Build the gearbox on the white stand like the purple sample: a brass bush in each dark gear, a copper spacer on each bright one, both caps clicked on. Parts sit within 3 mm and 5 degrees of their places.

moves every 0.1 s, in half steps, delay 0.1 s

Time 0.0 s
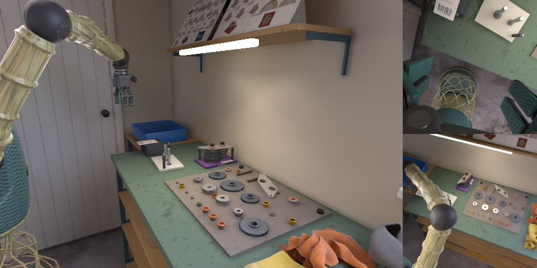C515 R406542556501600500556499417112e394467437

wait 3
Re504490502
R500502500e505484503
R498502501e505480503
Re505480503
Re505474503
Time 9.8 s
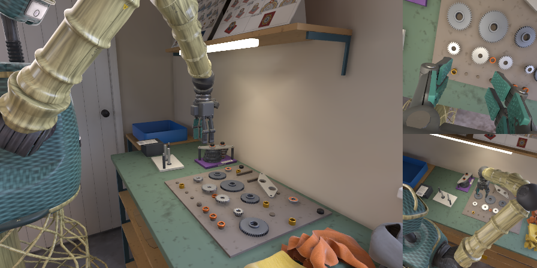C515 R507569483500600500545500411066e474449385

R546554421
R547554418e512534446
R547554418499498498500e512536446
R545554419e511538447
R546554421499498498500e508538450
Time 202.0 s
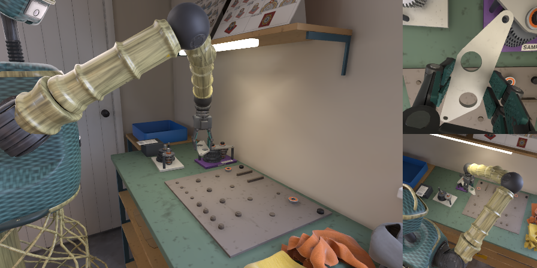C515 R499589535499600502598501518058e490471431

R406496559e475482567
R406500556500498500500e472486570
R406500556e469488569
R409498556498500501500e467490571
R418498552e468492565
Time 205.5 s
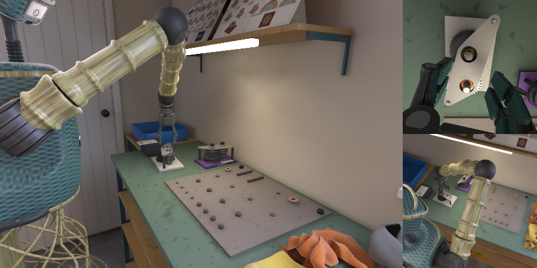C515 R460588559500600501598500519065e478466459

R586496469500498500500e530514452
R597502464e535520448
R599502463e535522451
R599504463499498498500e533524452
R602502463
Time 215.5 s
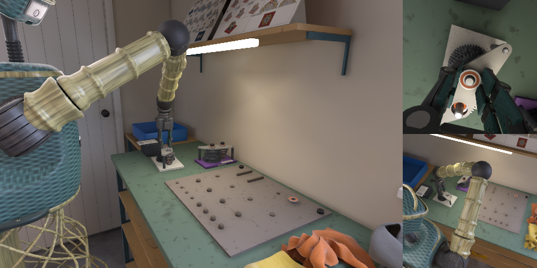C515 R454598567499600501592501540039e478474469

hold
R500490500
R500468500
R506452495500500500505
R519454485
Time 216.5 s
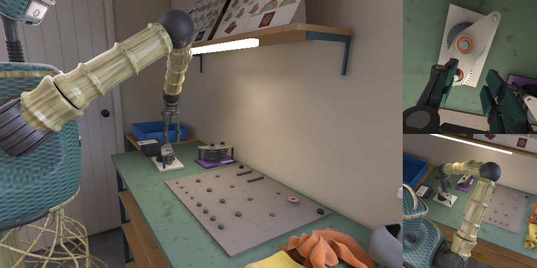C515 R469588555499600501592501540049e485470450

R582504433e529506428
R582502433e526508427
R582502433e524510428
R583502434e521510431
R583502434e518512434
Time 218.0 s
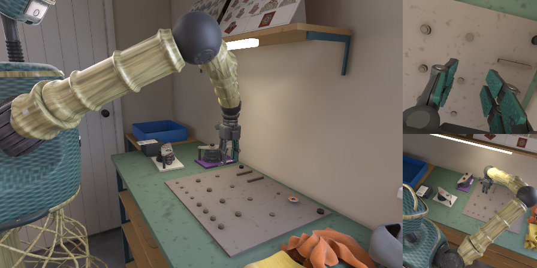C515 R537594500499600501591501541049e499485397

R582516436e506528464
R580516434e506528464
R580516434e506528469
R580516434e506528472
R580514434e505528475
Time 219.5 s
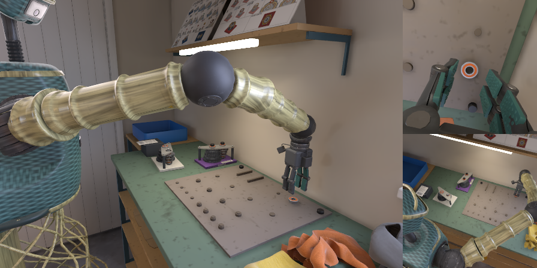C515 R590605457500600500591500541049e504505384

hold
hold
hold
hold
R498498504
hold
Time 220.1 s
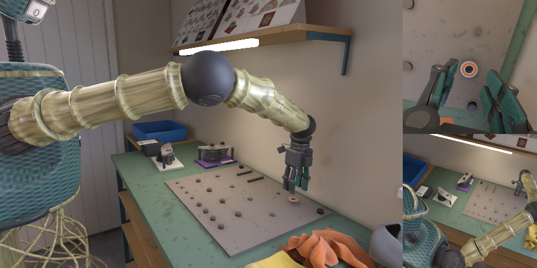C515 R590604458500600500591500541049e504504384

hold
hold
R497516500
R497532500
R497538500
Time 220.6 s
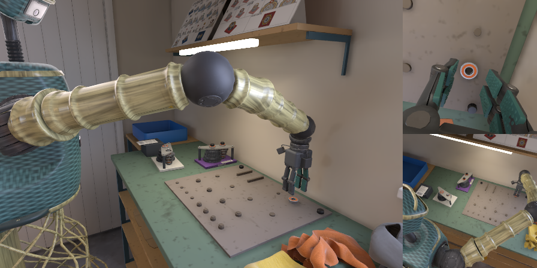C515 R589608458500600500591500541049e505506385

R497536500
R497530500
R498522501e504516502
R500512503e502512499
R498506501
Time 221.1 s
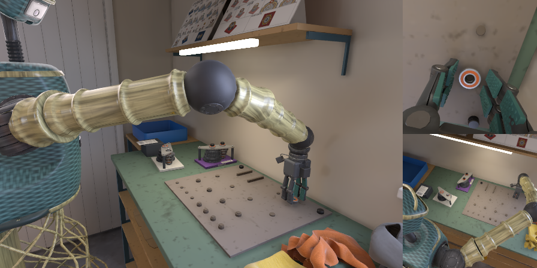C515 R589615458500600500591500541049e506510385

hold
R497500500500500500460
R500498500500500500460
R500498500500500500460
R498500501500500500467
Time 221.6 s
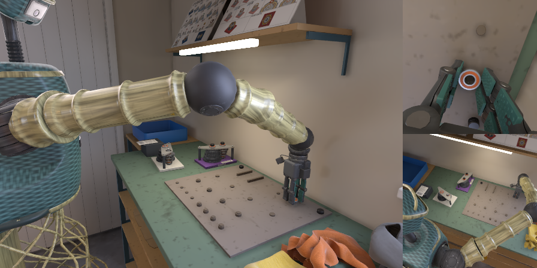C515 R589616458500600500591500541033e506510385

hold
hold
R500480500
R497462503
R486444511
R469440523
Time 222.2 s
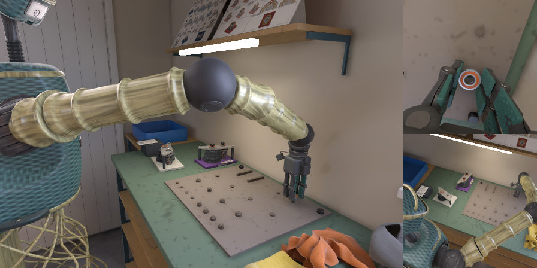C515 R588609458500600501591499541033e504506384

R448452540e489464493
R426470555e492468499
R417478563e491464508
R414480565500500503500e492468512
R414478565
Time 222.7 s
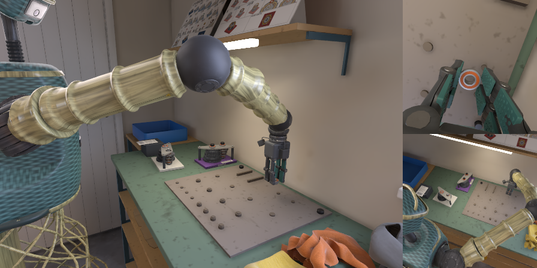C515 R569600473501600500591499540033e501495385

R413480564
R413480564e492468522
R411480565e493472524
R414480565e493470529
R414480565e492470535
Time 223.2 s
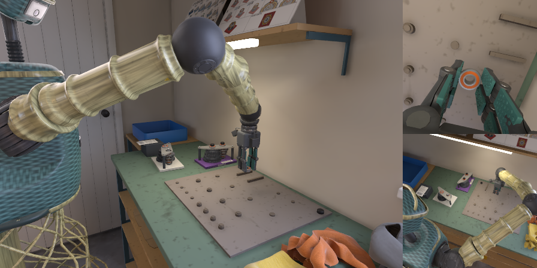C515 R547596488500600500591500540033e499488389

R414480565e492470538
R413482564501500502500e490470539
R413482564e490472542
R413480564e490474544
R413480564e489474550
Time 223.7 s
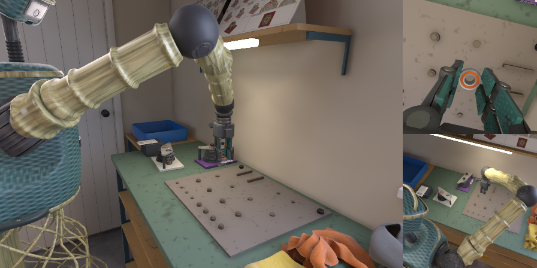C515 R521590507500600501591500540033e496478403

R414482565e488474554
R414484565e487476557
R413488564e487478557
R413492564e485480561
R413494564e484482565
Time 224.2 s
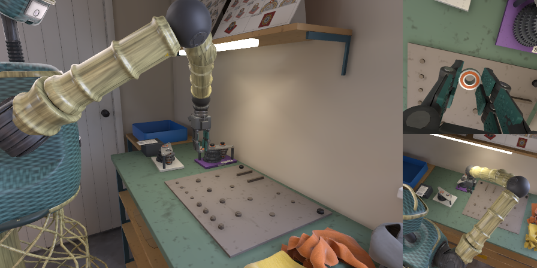C515 R497587525500600501592500540033e492471420

R413496564e482484569
R413496564501500502500e479484569
R413498564e477488570
R414500563e476490572
R422498559e476492566
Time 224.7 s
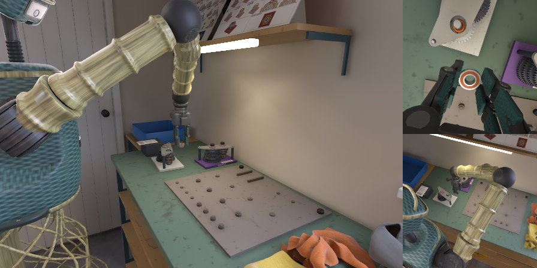C515 R473586543500600501592500540033e486467440

R431500551e477494557
R446508539e482500548
R463516528
R480520516
R492520506
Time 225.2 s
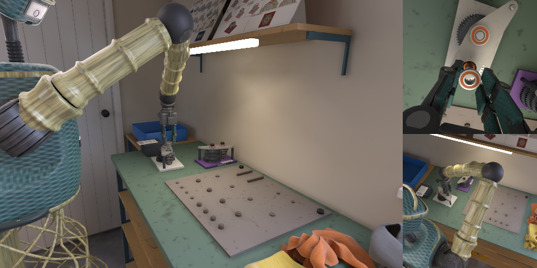C515 R461589552500600501592500540033e481466451

R499512498
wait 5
R500500500
hold
R500500500
hold
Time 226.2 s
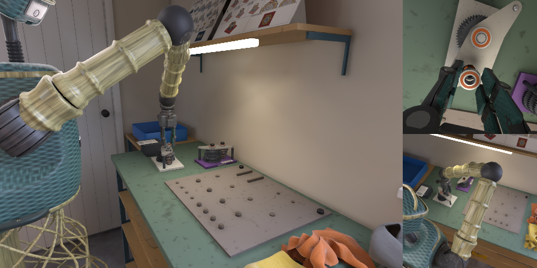C515 R460591552500600501592500540033e481467453

hold
R499504498
R497508500497500500500
R498510501
R500508500
R500508500
R499506498
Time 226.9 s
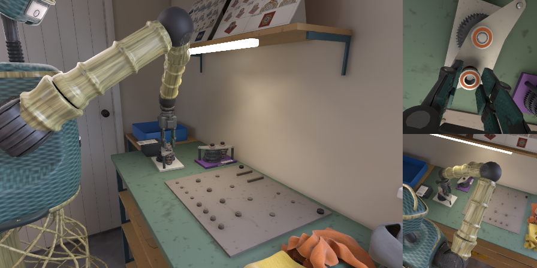C515 R460593552500600500592500540033e481468455

hold
hold
R500500500
hold
hold
R498508501
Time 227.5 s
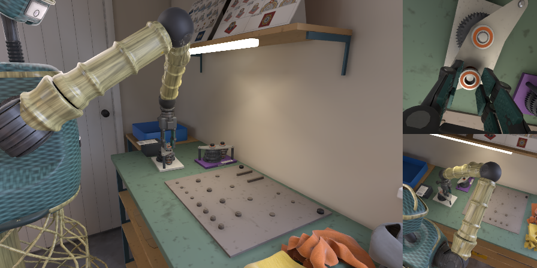C515 R460594552500600500592500540033e481468455

R498514501
R500514500
R500510500e506508501
R499508498
R500508500
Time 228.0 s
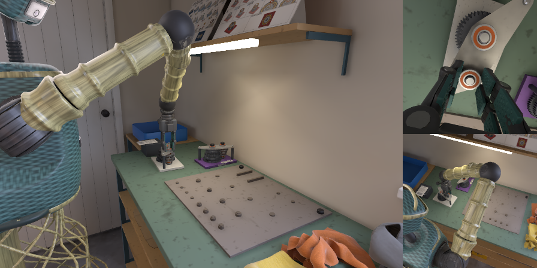C515 R460597552500600500592500540033e482470456

hold
hold
R500502500500500500511
hold
hold
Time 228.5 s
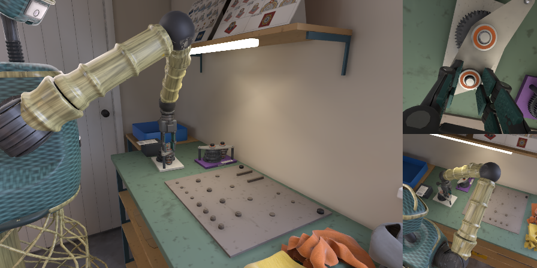C515 R460598552500600500592500540041e482470456

hold
R500498500
R500478500
R502458499
R514452499
R532460497500500500492e509494470
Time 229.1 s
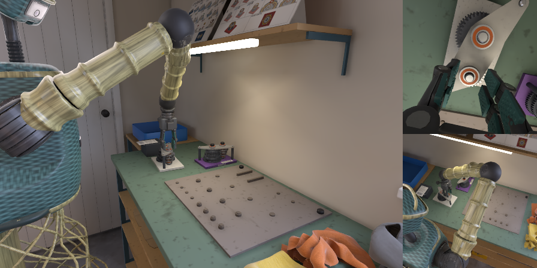C515 R461592552500600500591500540044e481467453

R562478493e522510467
R585496490e527520467
R598502490e527526467
R600502490e526528468
R602502489e526528471
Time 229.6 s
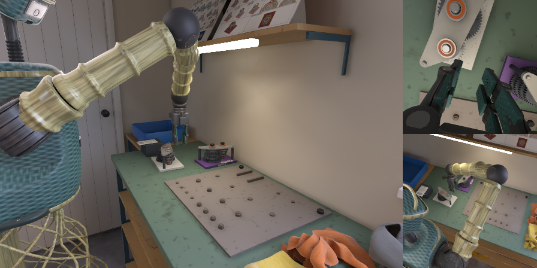C515 R481588550499600500592501540036e488473444

R604502488e525530474
R604502488e522530477
R602502489e520530481
R602502489e519530485
R602502489e518530490
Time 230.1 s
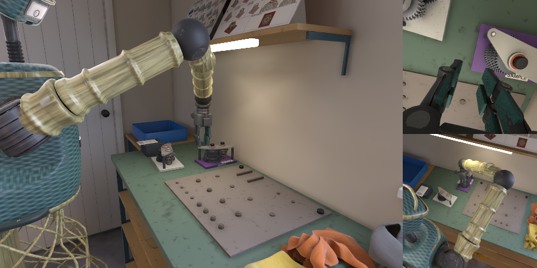C515 R507588547499600500591501540036e494480439

R602502489e518532493
R602504489e516534497
R602508489e514538501
R600516490e514542504
R589534492e515548511
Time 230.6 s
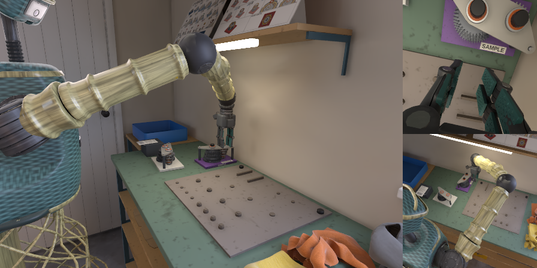C515 R538590543499600500591501540036e499492438

R572550493e513550513
R549554496e511546514
R532550497
R516538500
R508524501
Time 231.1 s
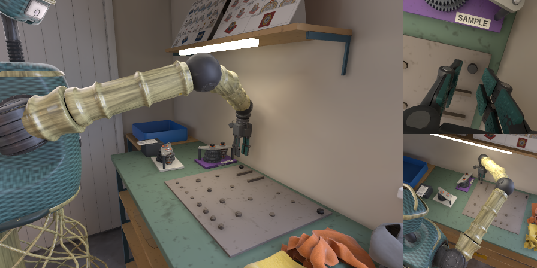C515 R554603542499600500591501541036e502504442

R503510500
hold
hold
hold
hold
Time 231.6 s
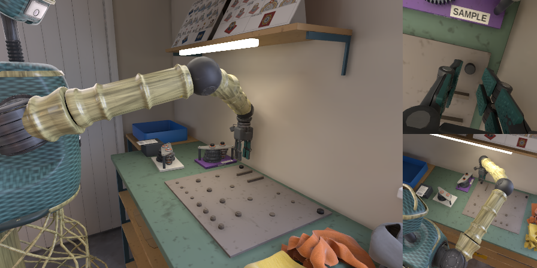C515 R554605542500600500591500541036e502505442

hold
R498518501
R498534501
R498544501
R500540500
R500534500e504524502
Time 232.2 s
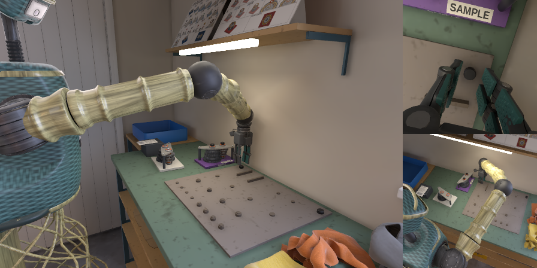C515 R554613542499600500591501541036e503509444

R500524500
R499516498
R498506501
R498502501
hold
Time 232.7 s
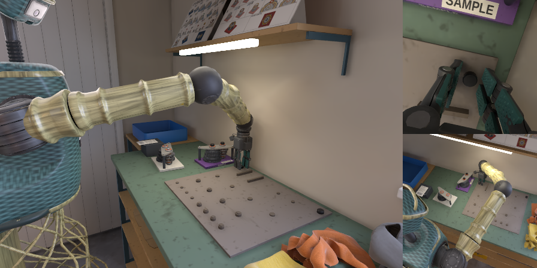C515 R554617542500600500591500541036e503512444

R500500500500500500465
hold
hold
hold
hold
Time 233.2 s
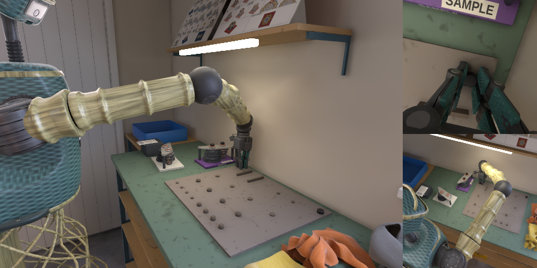C515 R554617542500600500591500541019e503512444

hold
R500480500
R498460501
R494442502
R488436502e494464487
R487442503e494468487
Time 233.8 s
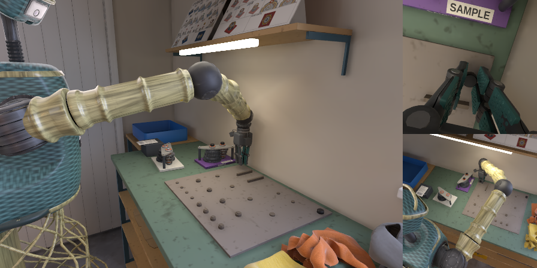C515 R554610542500600500591500541019e503507443

R487456503500500500500e494472492
R490470503e496482495
R487476503
R477468506
R462452510
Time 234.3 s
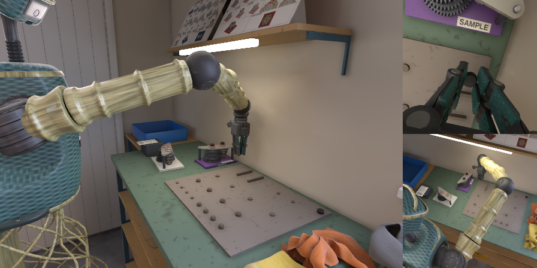C515 R550598543500600500591500540019e501498440

R433450516
R412456523e483452498
R402476526e484462503
R398492527e483468511
R396498528e483470517
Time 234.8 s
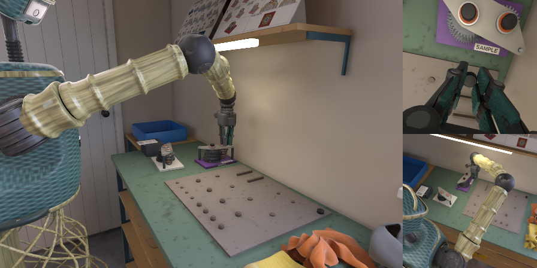C515 R531588547501600500592499540019e497488440

R393498528e481472521
R393498528e479472525
R395500527e479474528
R398498527e478476531
R398500527e475476533
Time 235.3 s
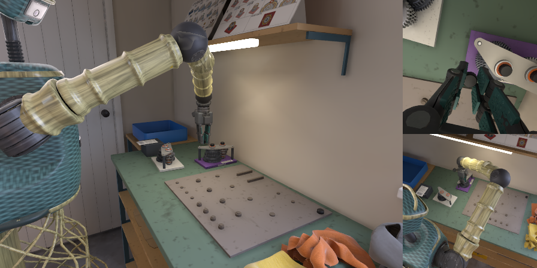C515 R500588555501600500592499540019e490478448

R395500527e474478537
R395498527e472478538
R395498527e472480541
R399500526
R410500522
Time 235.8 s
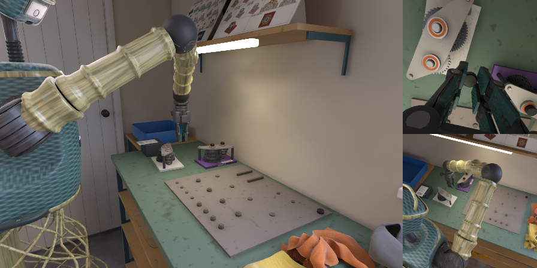C515 R471588563501600500592499540019e482471459

R421500521
R437508515e483498530
R456516510
R477522506
R493520504
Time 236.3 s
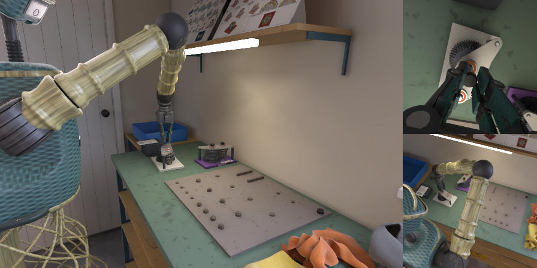C515 R454590567500600500592500540019e476470467

R498512501
hold
hold
R499504498
R499508498
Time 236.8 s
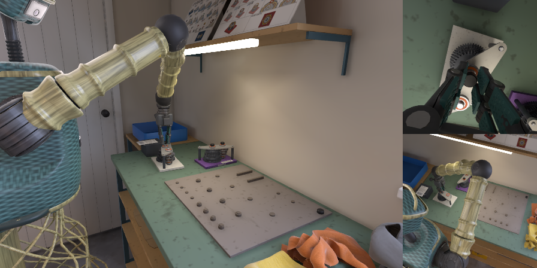C515 R454593567500600500592500540019e477471468

R500510500
R498508501
R498508501
R500506500
R500504500
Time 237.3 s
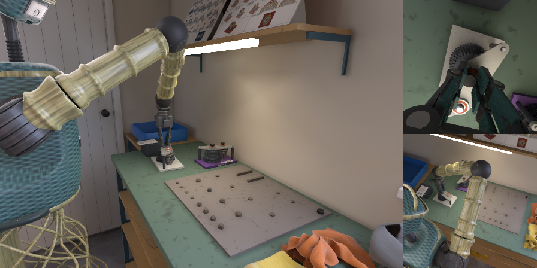C515 R454595567500600500592500540019e477472469

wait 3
R500504500
R499510498
R499514498
R499516498
hold
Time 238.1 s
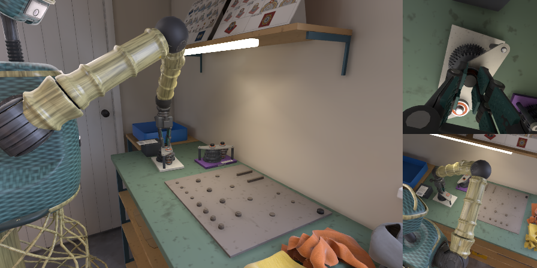C515 R454596567500600501592499540019e476472469

hold
R499510498
R499504498
R499500498
R499496498
hold
